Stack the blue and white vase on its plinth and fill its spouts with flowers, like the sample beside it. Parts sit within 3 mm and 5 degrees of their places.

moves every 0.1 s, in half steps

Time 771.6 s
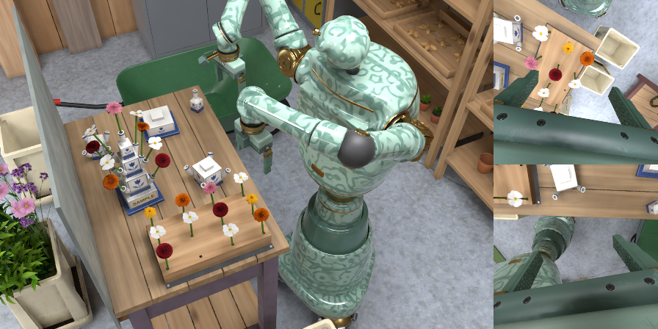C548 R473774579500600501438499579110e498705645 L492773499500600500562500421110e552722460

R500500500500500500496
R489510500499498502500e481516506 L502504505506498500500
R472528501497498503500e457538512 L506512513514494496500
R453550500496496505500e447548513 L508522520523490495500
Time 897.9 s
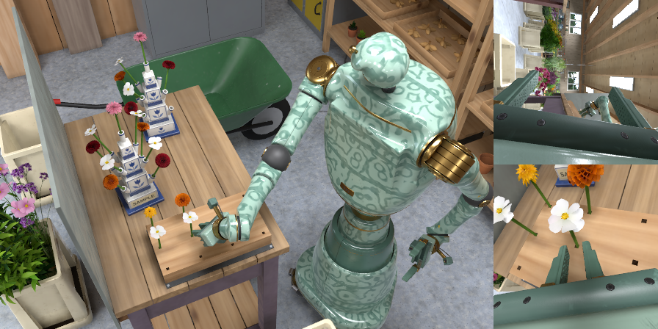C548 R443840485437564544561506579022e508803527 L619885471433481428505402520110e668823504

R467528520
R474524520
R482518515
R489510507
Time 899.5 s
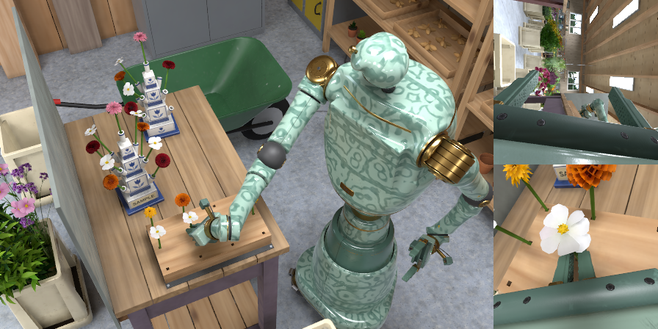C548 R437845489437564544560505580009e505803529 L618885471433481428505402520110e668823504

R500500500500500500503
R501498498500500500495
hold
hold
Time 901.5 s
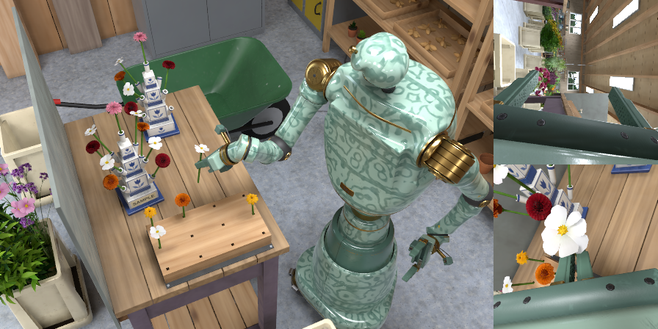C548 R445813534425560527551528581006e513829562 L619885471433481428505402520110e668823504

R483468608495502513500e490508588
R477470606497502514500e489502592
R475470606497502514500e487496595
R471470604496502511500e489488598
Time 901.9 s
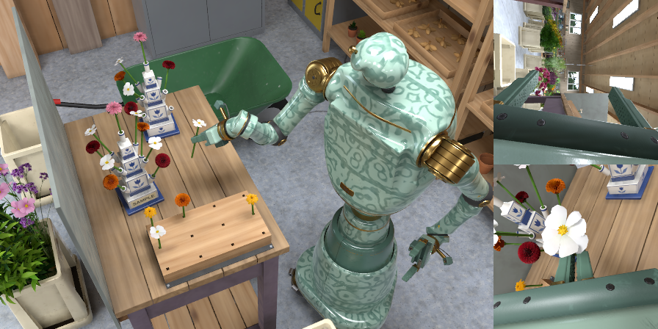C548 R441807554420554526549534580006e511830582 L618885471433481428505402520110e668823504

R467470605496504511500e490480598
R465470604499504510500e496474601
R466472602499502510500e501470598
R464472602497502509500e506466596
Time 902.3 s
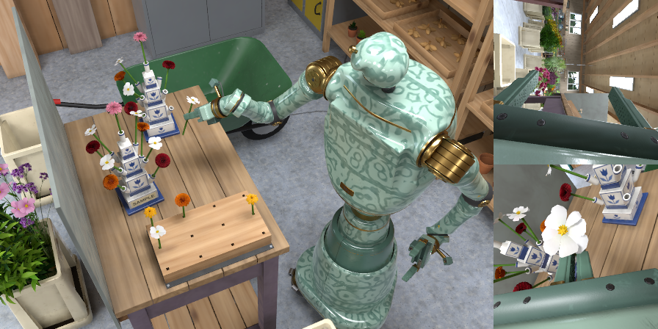C548 R433801578416548526547540578006e510825603 L618885471433481428505402520110e668823504

R462472601495502507500e511464589
R462472601496502505500e515464577
R462474601496502505500e518468568
R461476603496502505500e519472555
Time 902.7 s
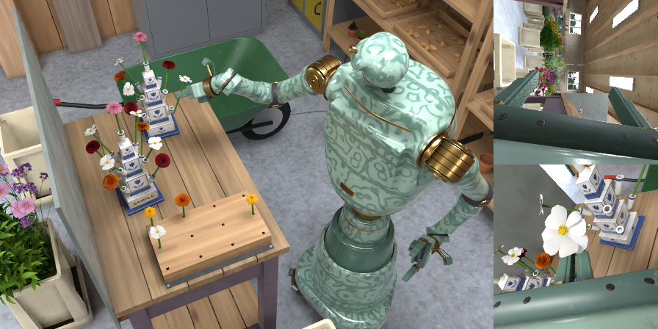C548 R424795600415546525547544577005e513817620 L618885471433481428505402520110e668823504

R461478603497502503500e514476543
R463480604496502501500e511476536
R465484604496502499500e504476529
R465486604495502496500e500476525
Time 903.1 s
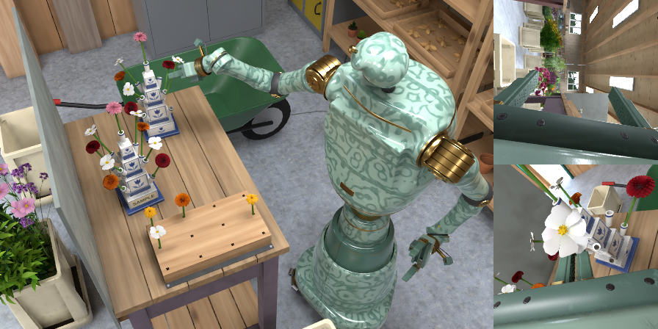C548 R416791622415547525547547575005e515812628 L618885471433481428505402520110e668823504

R466488607493500495500
R469492606494500494500
R469498604493498489500
R473500601493498485500
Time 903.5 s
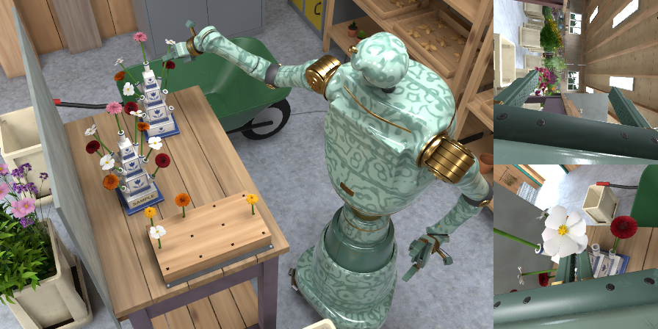C548 R409790644418553521549547573005e513805633 L619885471433481428505402520110e668823504

R479508582491498484500
R484514558491498484500
R486524529494498487500
R487526506496498492500
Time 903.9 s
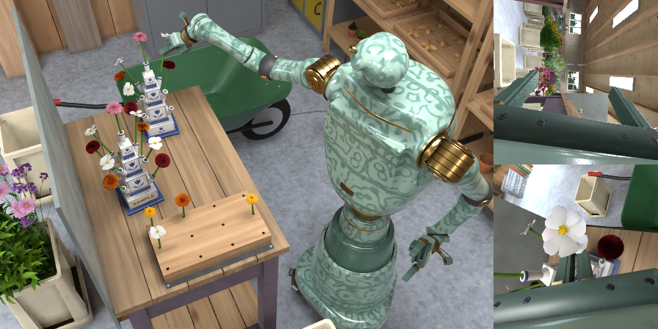C548 R406792655423562516553547571005e508797635 L618884471433481428505402520110e668823504

R492520497
hold
hold
hold
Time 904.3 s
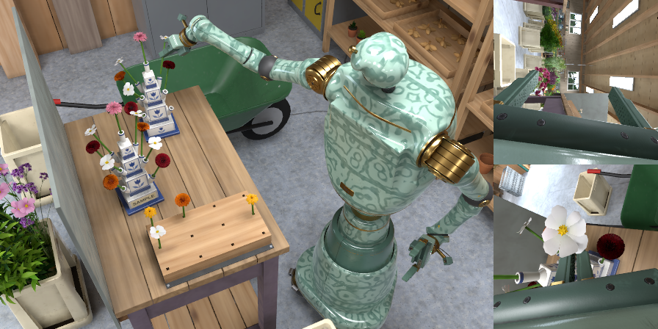C548 R405795654424563516553546571005e508797635 L618885471433481428505402520110e668823504

R494510498499500497500
R489518496498498495500
R489520494498498495500
R494518492
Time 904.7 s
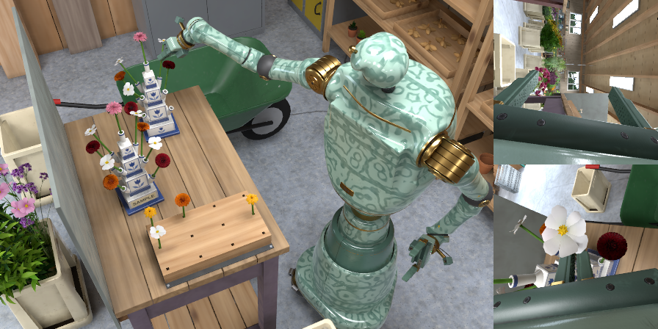C548 R403798653426565514554546571005e507796634 L618885471433481428505402520110e668823504

R496522488
R495528485
R493530485
R495528485
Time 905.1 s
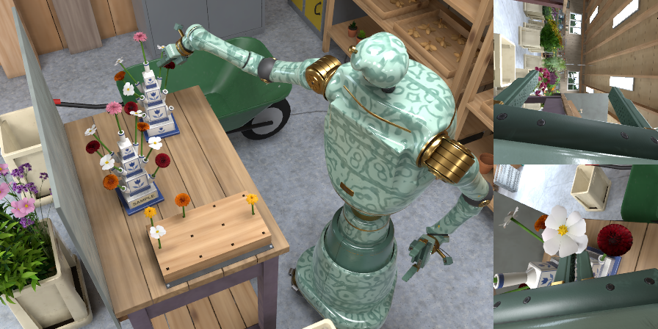C548 R402804650426565514554546571005e508799633 L618885471433481428505402520110e668823504

R498516493
hold
R500498500
hold
R501498498500500500517
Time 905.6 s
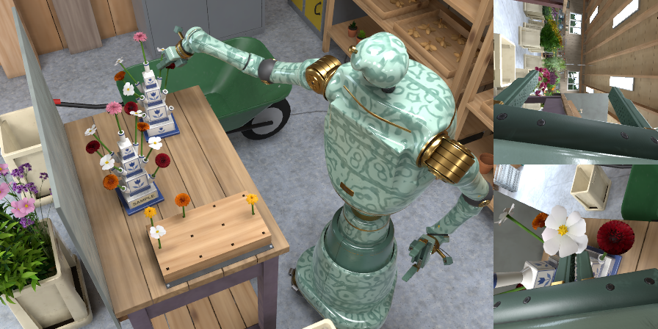C548 R402805650426565514554546571005e508800633 L618885471433481428505402520110e668823504

hold
R500500500
hold
R503496499
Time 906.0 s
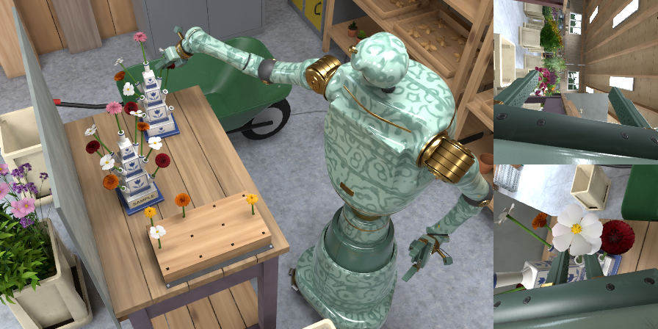C548 R402806650426565514554546571022e508800633 L618885471433481428505402520110e668823504

R520482497
R537468492e519506511
R544462490503498499500
R540468484505494498500
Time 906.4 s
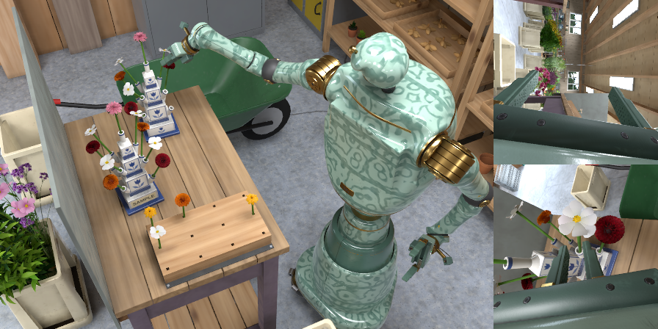C548 R409799648425565514553545572022e511801634 L619885471433481428505402520110e668823504

R530482464510488495500
R522494438513482492500
R518504413515480493500
R518508396517480493500
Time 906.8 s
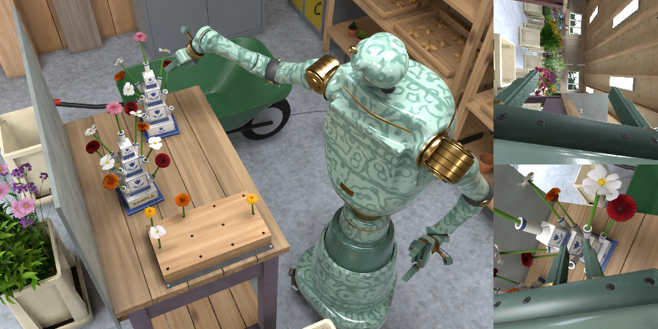C548 R414798634427567512545535582022e513802635 L618885471433481428505402520110e668823504

R519514388517480495500
R516516389516480497500
R517518387513482498500
R518518390513482498500
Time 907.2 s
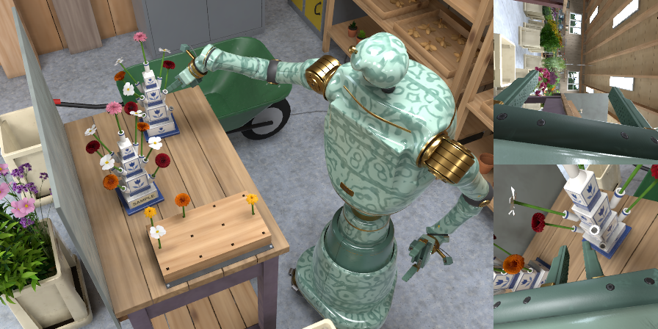C548 R417802610426567510535525590022e513802635 L618885471433481428505402520110e668823504

R521520388513482500500
R521522388512482502500
R520524390510482501500
R522526389509480503500
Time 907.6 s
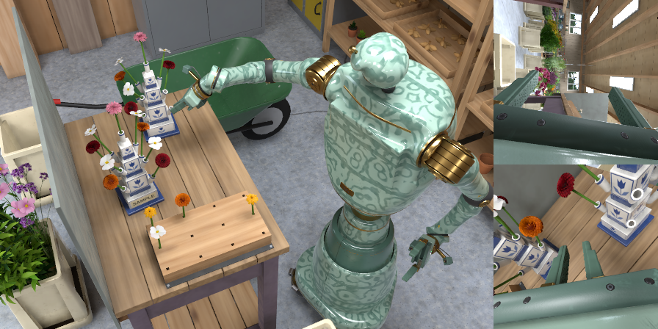C548 R421807587425565507523516596022e508799634 L618885471433481428505402520110e668823504

R526528390509478505500
R528530391509478505500
R528532391509476505500
R529532394509474505500
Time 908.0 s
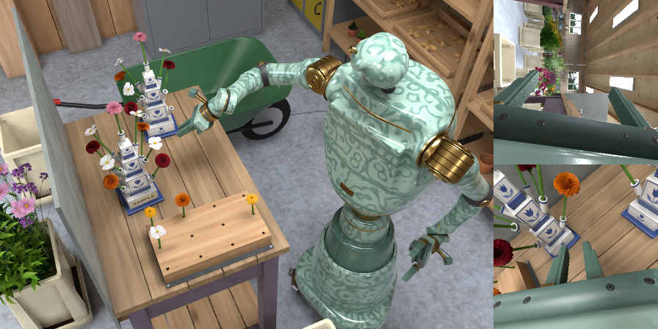C548 R427813565422562499506510599022e502799628 L618885471433481428505402520110e668823504

R532534392509470505500
R532536392508468507500
R534540393506466506500
R533540395507466505500
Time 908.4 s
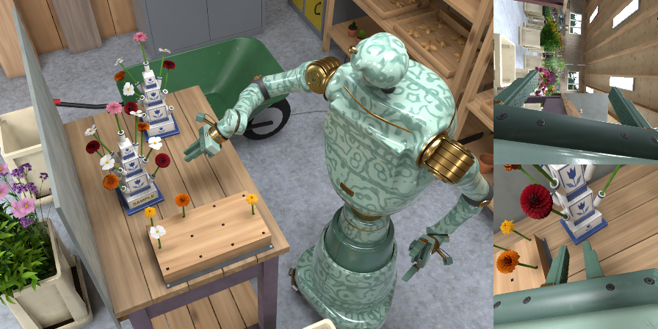C548 R434821543421559484483504599022e500807618 L618885471433481428505402520110e668823504

R532540397508464503500
R530540403508462503500
R526540409506460502500
R518538419506460500500e487498478
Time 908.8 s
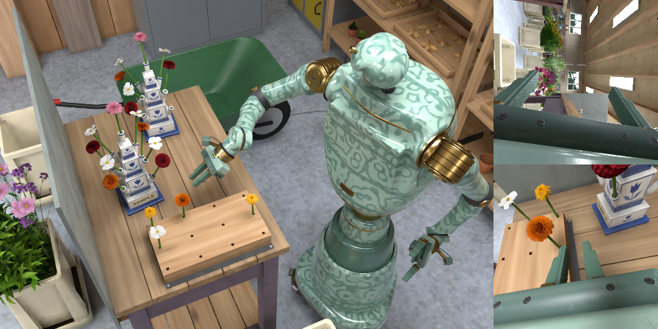C548 R440830523427560467458498591022e499813610 L619885471433481428505402520110e668823504

R509536433506462500500e484490486
R500532445506466500500
R491528461504476499500
R483524475503486499500
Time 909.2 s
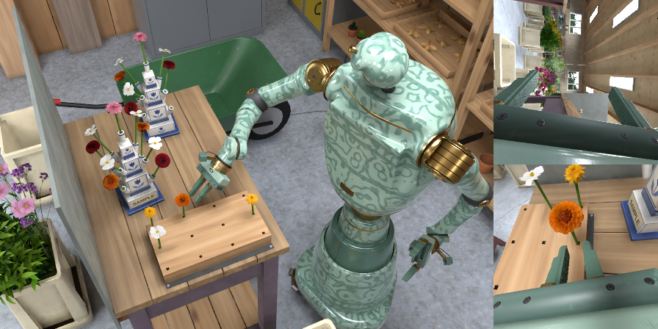C548 R439836512435561456440494580022e496811606 L618885471433481428505402520110e668823504

R487514489500494500500
R495504496
hold
hold
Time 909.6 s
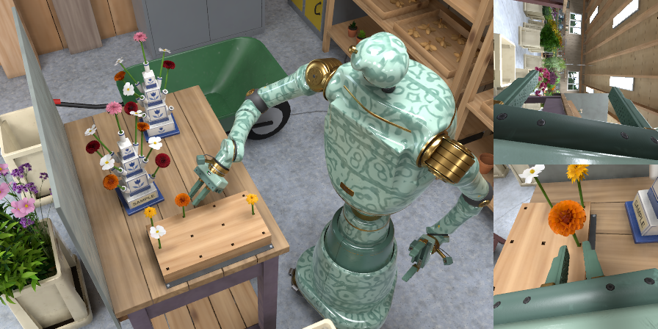C548 R438838511435561454439494579022e495812605 L618885471433481428505402520110e668823504

R489512494501500503500
R478524486
R471532479501500503500
R468532476
